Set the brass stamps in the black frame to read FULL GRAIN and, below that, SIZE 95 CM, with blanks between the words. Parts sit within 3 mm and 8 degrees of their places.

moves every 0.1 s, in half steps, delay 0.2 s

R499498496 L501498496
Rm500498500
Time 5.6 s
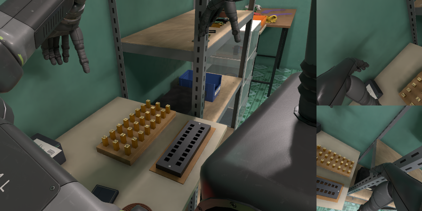C531 R541544419500600500427500568096t515488623i521606624m504606625r487607622l472604602e635515389 L442551393500600500573500432096t515512623i521394624m504394625r487393622l472396602e439533306

Ri498500500m500481499r500489501l500498501
R501496498i496500500m500456485r500458494l502476507 L499498498
Ri495500500m502446462r502437467l506446496
Rm502460457r503451448l507440468
Ri498500500m502484470l505463455
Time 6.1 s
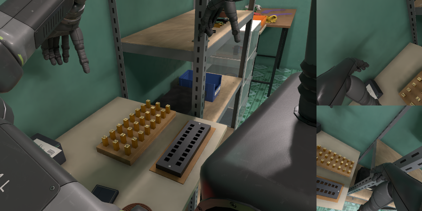C531 R541544419500600500427500568085t515488623i518605624m504571616r487575620l473588608e634515389 L442551393500600500573500432096t515512623i521394624m504394625r487393622l472396602e439533306

Rl501490466
Rm500499494l500500486
Rm500500496r500500498l500502495
Rm500500497r500501496l500501497 L497498497
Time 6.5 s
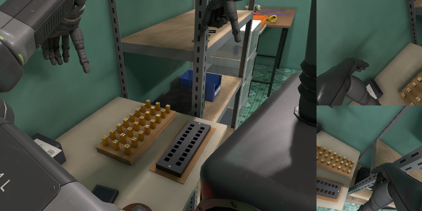C531 R541544419500600500427500568072t515488623i515605624m506544578r490540571l478538564e635515389 L442551393500600500573500432096t515512623i521394624m504394625r487393622l472396602e439533306

L495498497 B499499500
Rr500500498 L491498497 B497498500
Rr500500499 L489496497 B495496500
L487496498 B494495500
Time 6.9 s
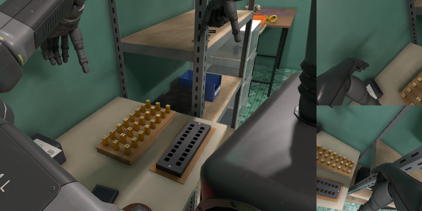C531 R542544419500600500427500568072t515488623i515606624m506544575r490540567l478539560e635515389 L442551393500600500573500432096t515512623i521394624m504394625r487393622l472396602e439533306

L485496498 B493494500
L479498500 B492494500
L473498500 B491493500
L472498498 B490492500
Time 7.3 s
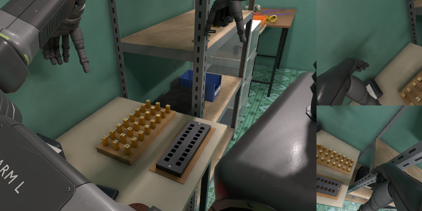C531 R545544419500600500427500568072t515488623i515606624m506544575r490540566l478539560e638515389 L442551393500600500573500432096t515512623i521394624m504394625r487393622l472396602e442534305

L472498498 B489491500
L471498500 B488490500
L469496501 B488490499
L466496500 B488490499
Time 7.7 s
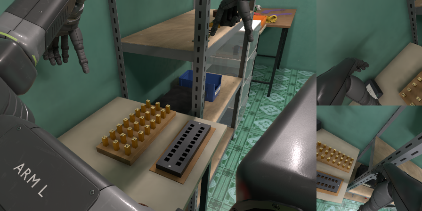C531 R551544418500600500427500568072t515488623i515606624m506544575r490540566l478539560e643515388 L442551393500600500573500432096t515512623i521394624m504394625r487393622l472396602e446534304

L464498498 B487490500
L462500499 B487489500
L466498500 B487489500
L469496501 B488490500
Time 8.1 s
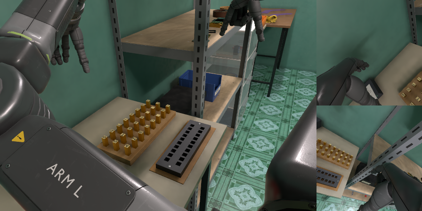C531 R557544418500600500427500568072t515488623i515606624m506544575r490540566l478539560e650515388 L442551393500600499573499432096t515512623i521394624m504394625r487393622l472396602e453535304

L469498501 B488490500
L466498500 B488491500
L468498499 B489491500
L473496500 B490492500
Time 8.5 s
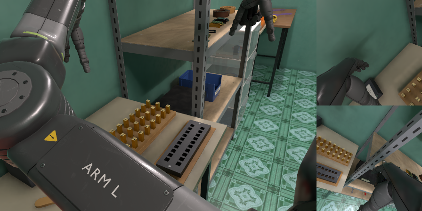C531 R565544418500600500427500568072t515488623i515606624m506544575r490540566l478539560e657515387 L442551394500600500573499432096t515512623i521394624m504394625r487393622l472396602e460535304

L475498499 B491492500
L479498500 B492494500
L480498497 B493495500
L484498496 B494496499
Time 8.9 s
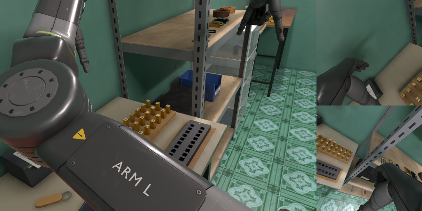C531 R570544417500600500427500568072t515488623i515606624m506544575r490540566l478539560e663515387 L442551394500600500573500432096t515512623i521394624m504394625r487393622l472396602e467535305

L489496497 B496496500
L493496498 B497497500
L496498499
hold
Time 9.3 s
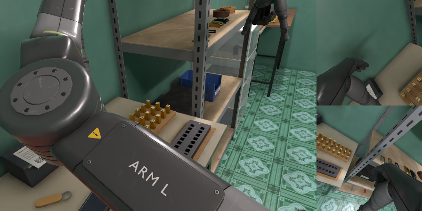C531 R573544417500600500427500568072t515488623i515606624m506544575r490540566l478539560e666515386 L442551393500600500573500432096t515512623i521394624m504394625r487393622l472396602e470535305

hold
hold
hold
hold
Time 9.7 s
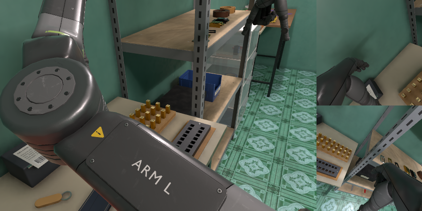C531 R573544417500600500427500568072t515488623i515606624m506544575r490540566l478539560e667515387 L442551394500600500573500432096t515512623i521394624m504394625r487393622l472396602e471535305

L501490481
L501480460
L499466434
L502458416
L502454410
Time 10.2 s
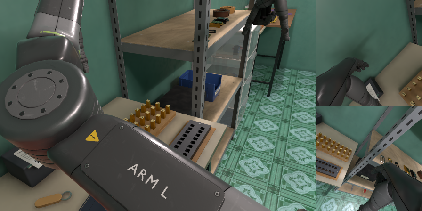C531 R574544417500600500427500568072t515488623i515606624m506544575r490540566l478539560e667515387 L442550392500600500573500432096t515512623i521394624m504394625r487393622l472396602e469534302

L504458413
L502468435
L501478454
L501488477
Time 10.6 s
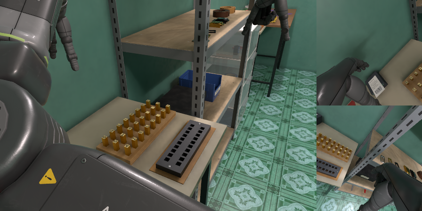C531 R573544417500600500427500568072t515488623i515606624m506544575r490540566l478539560e667515387 L443542374500600500573500432096t515512623i521394624m504394625r487393622l472396602e462533289

hold
hold
hold
hold
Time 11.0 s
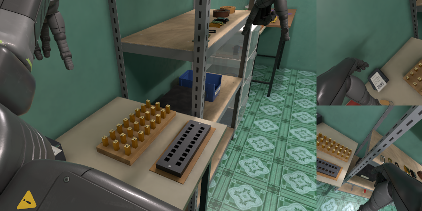C531 R573544417500600500427500568072t515488623i515606624m506544575r490540566l478539560e667515387 L443539368500600500573500432096t515512623i521394624m504394625r487393622l472396602e461533285

L499496496
L500494494
hold
hold
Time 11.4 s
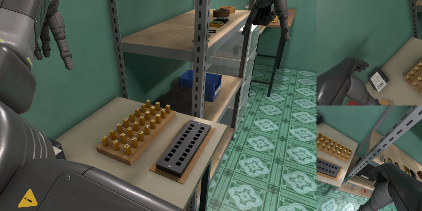C531 R573544417500600500427500568072t515488623i515606624m506544575r490540566l478539560e667515387 L443539368500600500573500432096t515512623i521394624m504394625r487393622l472396602e461533285

hold
L499498496
R502502499500498500500
R504510505500496500500e502520514
R503522512501494498500e504538528
R505532515501492498500e503552537
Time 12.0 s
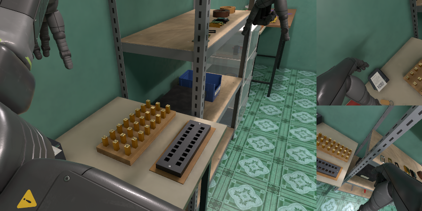C531 R573544417500600500427500568072t515488623i515606624m506544575r490540566l478539560e667516387 L443539368500600500573500432096t515512623i521394624m504394625r487393622l472396602e461532285

R506542519501490498500e502568541
R505550524501488498500e501582546
R505560524501486498500e497596547
R503564524502488499500e494602542
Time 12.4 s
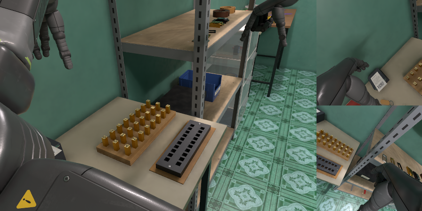C531 R574551421501600500423501564072t515488623i515606624m506544575r490540566l478539560e667525393 L443539368500600500573500432096t515512623i521394624m504394625r487393622l472396602e461533285

R500570523500488500500e489616539
R497570520501490502500e484618532
R496572516500490500500e480618523
R495568510502492499500e477608513
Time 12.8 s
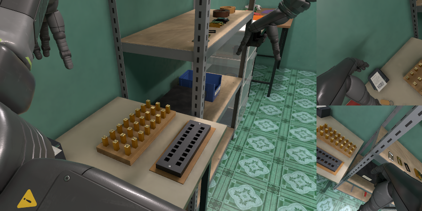C531 R575564426502600501418501557072t515488623i515606624m506544575r490540566l478539560e666546402 L443539368500600500573500432096t515512623i521394624m504394625r487393622l472396602e461533285

R493564506500494500500e475602505
R495560504501496502500e476592497 L501498496
R494552502e477580494
R496540499500498500500e480560496
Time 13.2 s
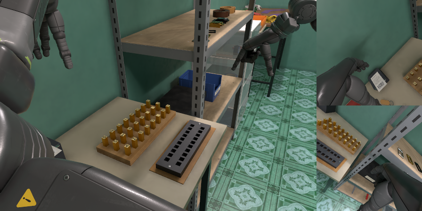C531 R574578429501600501414500552072t515488623i515606624m506544575r490540566l478539560e661569405 L443538368500600500573500432096t515512623i521394624m504394625r487393622l472396602e461532284

R497528497e484546494
R497516497498500501500e491526497
R499506496e495512497
R501500498500500500500
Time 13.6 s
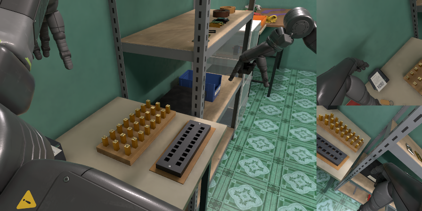C531 R573587430500600500414500551072t515488623i515606624m506544575r490540566l478539560e657583404 L443539368500600500573500432096t515512623i521394624m504394625r487393622l472396602e461533284

R501496498
hold
hold
hold
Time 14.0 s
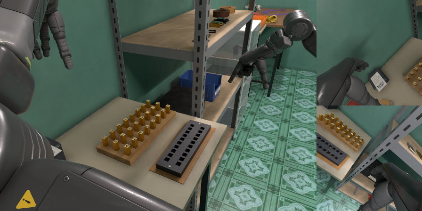C531 R573589430500600500414500551072t515488623i515606624m506544575r490540566l478539560e656585404 L443538368500600500573500432096t515512623i521394624m504394625r487393622l472396602e461532284

hold
R501494496
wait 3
R483500492t500504501i500497501
R463504488t500509502i500491502
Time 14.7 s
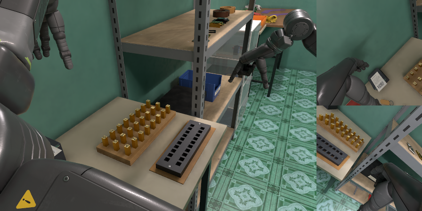C531 R573588429500600500414500551072t515488623i515606624m506544575r490540566l478539560e656584404 L443539368500600500573500432096t515512623i521394624m504394625r487393622l472396602e461532284

R436508481t500511501i500489501e467480531
R417512479t500513500i500488500e434504538
R400514473t500510500i500489500e399530540
R391516472t500511500i500488500
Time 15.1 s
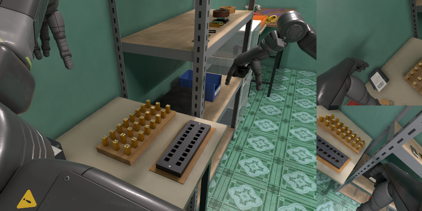C531 R566589428500600500414500551059t515496625i515596626m506544575r490540566l478539560e653581407 L443539368500600500573500432096t515512623i521394624m504394625r487393622l472396602e461533284

R387516469t500512500i500487500
R387516469t500511500i500488500
R387516469t500510500i500488500
R389516470t500509500i500488500
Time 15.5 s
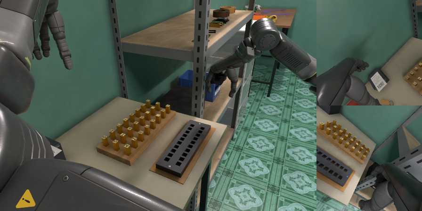C531 R548593424500600500414501551040t515509625i515583625m506544575r490540566l478539560e631588414 L443539368500600500573500432096t515512623i521394624m504394625r487393622l472396602e461532284

R389516470t500509500i500495500
R389516470t500509500i500495500
R389516470t500502499i500495499m500500499r500500499l501500499
R389516470t500501500i500498500m500500499r500500499
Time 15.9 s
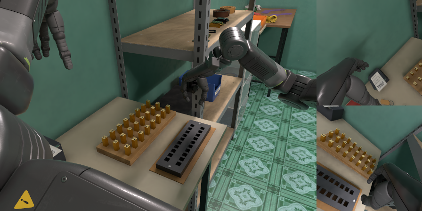C531 R525596418501600500414501551020t515521625i516568626m506544574r490540566l478539560e607592415 L443539368500600500573500432096t515512623i521394624m504394625r487393622l472396602e461532284

R391516472t500502500i500499500m501500500
R390516472t500507499i500495499m500500499l500500499
R390518472t500501500i499500500m500500501r500500501l500500501
R390518474t500501500l500500501
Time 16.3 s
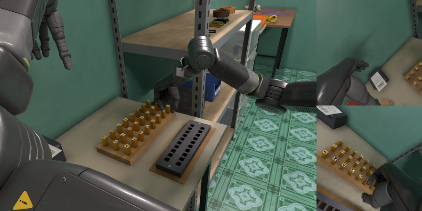C531 R499601411501600500414501550013t515527625i516565625m506544574r490540566l479539559e587592410 L443539368500600500573500432096t515512623i521394624m504394625r487393622l472396602e461532284

R390518474
R392516474
R401514475
R415514479
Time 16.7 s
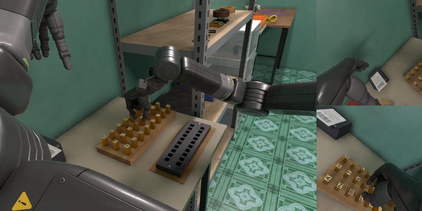C531 R479604406501600500414501550010t515529624i515564625m506544574r490540566l479539560e568589402 L442539368500600500573500432096t515512623i521394624m504394625r487393622l472396602e461532284

R438510487
R460506491
R482502497
hold
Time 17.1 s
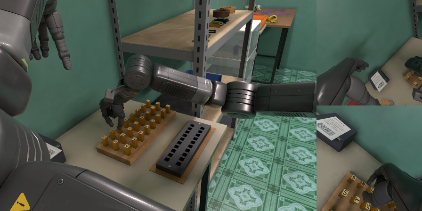C531 R460607401501600500414501550009t515530624i515565625m506544575r490540566l479539560e554584392 L442539367500600500573500432096t515512623i521394624m504394625r487393622l472396602e461532284

hold
hold
hold
hold
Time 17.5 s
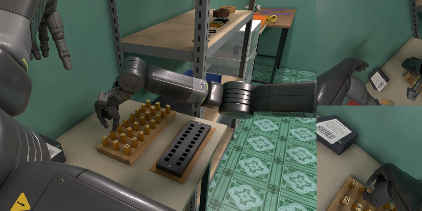C531 R456608400500600500414500550009t515530624i515565625m506544575r490540566l479539560e552583391 L442539367500600500573500432096t515512623i521394624m504394625r487393622l472396602e461532284

R505498503
hold
hold
hold
R502512501
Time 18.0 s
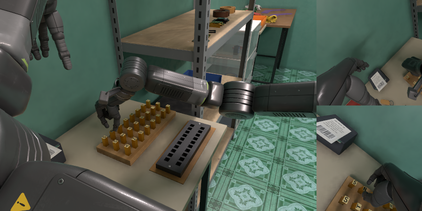C531 R456608401500600500414500551009t515530624i515565625m506544575r490540566l479539560e553583391 L442539368500600500573500432096t515512623i521394624m504394625r487393622l472396602e461532284

R503528503t500502500i501497500
R503530503t500505500i501495500
R502520501i501495500
R502510499t500504500i500495500
R502504499t500504500i500495500
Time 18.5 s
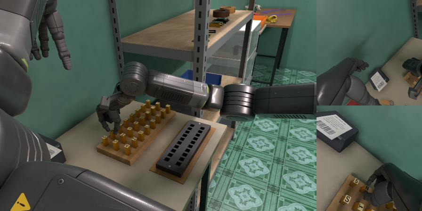C531 R456613401500600500414500551006t515532624i516562626m506544575r490540566l479539560e554585391 L442539367500600500573500432096t515512623i521394624m504394625r487393622l472396602e461532284

R502502499t500502499i500497499r500500499
Rt500507497i501493497m500500498r500500498l500500498
R504490499t501511496i502490496m500500497r500500497
R504476499m500500497r500500497l501500497
